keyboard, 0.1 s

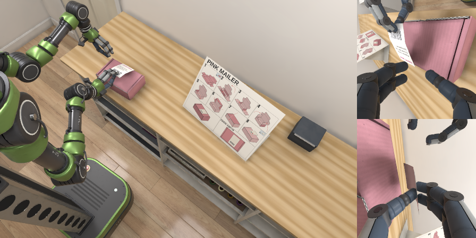R -317 977 769, 56 11 82, 6 -99 10, 0, tips 0 -6 144, 12 6 146, -12 6 146. L -361 962 889, 61 68 -41, -57 73 38, 28, tips 0 23 146, 12 -22 146, -12 -22 146. Base. Camera 1117, 0 88 47, 100 0 0

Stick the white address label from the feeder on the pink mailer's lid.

R> a1 f5 k1 j1 L> d10 f2 s5 x1
